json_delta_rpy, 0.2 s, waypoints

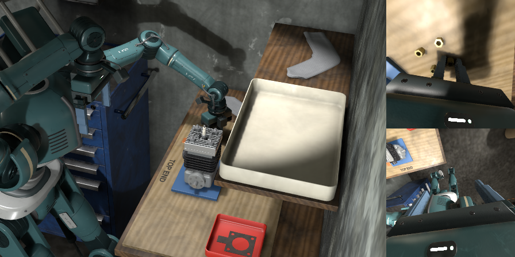R 311 -166 527, 0 0 -100, 0 -100 0, 110. L 464 476 26, 1 0 -100, 62 78 1, 23. Base. Camera 799 -1071 1240, -21 77 -60, 96 29 3

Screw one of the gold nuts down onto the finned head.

{"right": {"position": {"x": 0.3, "y": -0.1, "z": 0.1}}, "left": {"position": {"x": 0.6, "y": -0.1, "z": 0.5}, "rotation": {"roll": 0.0, "pitch": 0.0, "yaw": 0.2}, "grip": 0.00}, "base": {"forward": 0.0, "left": -0.1, "turn_left": 0.0}}
